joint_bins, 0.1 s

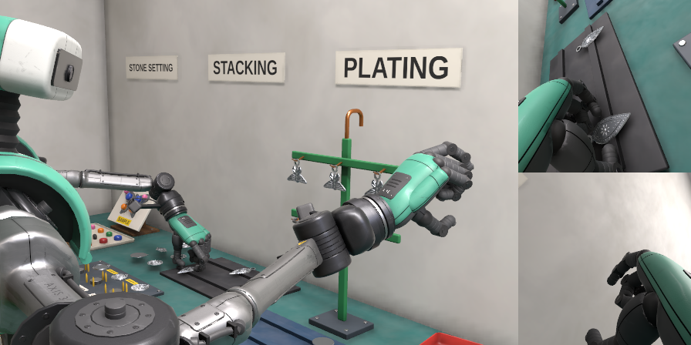R joints 50 82 -37 120 -31 -40 108, 630 -343 332, 95 -5 -30, 30 -3 95, 39, tips 15 9 116, 15 84 116, 7 43 74, -10 41 66, -21 39 59. L joints 71 76 -68 78 120 -65 -78, 523 416 12, 6 1 -100, -38 93 -1, 23, tips 17 -21 106, 17 -73 107, 6 -44 74, -10 -40 66, -21 -39 60. Torso joints 175. Base. Camera 28 -947 497, 44 88 -17, 90 -45 0

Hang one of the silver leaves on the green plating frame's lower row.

128 128 128 128 128 128 128 104 128 128 128 128 128 128 128 128 128 128 128 128 128 128 128 128 128 128 128 128 128 128 54 128 126 128 128 130 128 128 128 128 128 128 128 128 128 128 128 128 128 128
